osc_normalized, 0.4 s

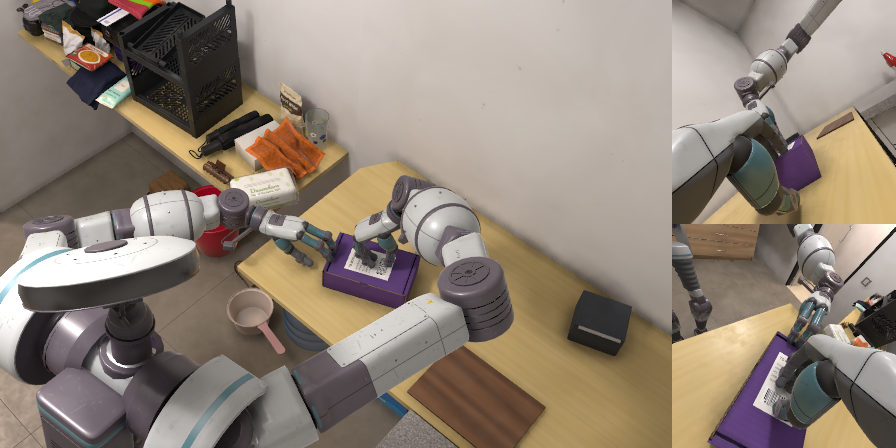R 707 -88 991, 6 -24 -97, -26 93 -24, 20, tips 22 37 153, 33 76 154, 9 78 154. L 645 56 954, 20 -70 -69, -18 67 -72, 60, tips 21 -18 153, 30 -98 155, 6 -98 155. Base. Camera -293 -599 2486, 53 34 -77, 57 -82 3

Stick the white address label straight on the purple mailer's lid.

[-0.063, 0.228, -0.003, 0.000, 0.000, 0.000, 0.54, 0.000, 0.000, 0.000, 0.001, 0.019, 0.003, 0.001, 0.008, 0.006, 0.000, 0.000, 0.000, 0.000, 0.000, 0.000, 0.23, 0.000, 0.000, 0.000, 0.000, 0.000, 0.000, 0.002, 0.006, 0.000, 0.000, 0.000, 0.000]
